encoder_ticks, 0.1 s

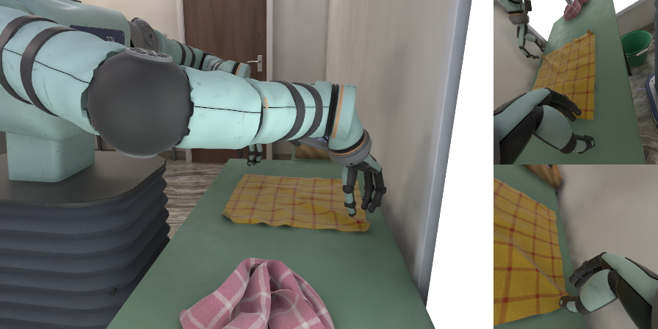R joints 75 43 -69 85 81 -56 33, 586 -56 39, 0 0 -100, 72 69 0, 24, tips 13 22 105, 17 58 105, 3 59 105. L joints 30 78 -37 139 84 -73 37, 346 222 43, -12 13 -98, -65 74 18, 36, tips 13 -15 105, 18 -64 105, 3 -64 105. Torso joints 223. Base. Camera 489 -668 297, -15 95 -29, 99 15 -1
2897,2532,1264,3018,2969,1410,2423,24,13,22,105,17,58,105,3,59,105,2395,2937,1633,3624,3009,1220,2468,36,13,-15,105,18,-64,105,3,-64,105,223,0,0,2048

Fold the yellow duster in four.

2903,2549,1261,3074,2922,1376,2545,35,13,17,105,17,62,105,3,62,105,2417,2926,1636,3619,2997,1203,2535,39,13,-13,105,18,-65,105,3,-65,105,223,0,0,2048
